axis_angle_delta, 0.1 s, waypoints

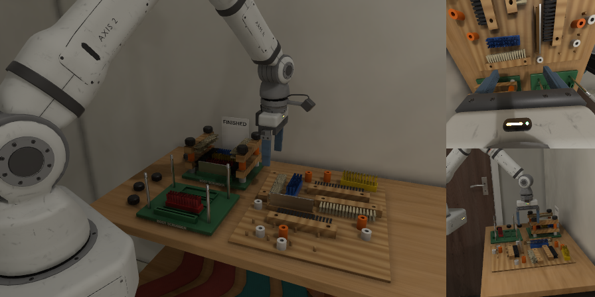R 631 -26 142, 0 0 -100, -95 -32 0, 96. Camera -41 -498 491, 66 65 -38, 69 -72 -2

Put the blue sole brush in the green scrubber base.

position: 5.2 -3.0 -4.2; rotation: -0.11 -0.09 0.99 1.3; gripper: 11.0
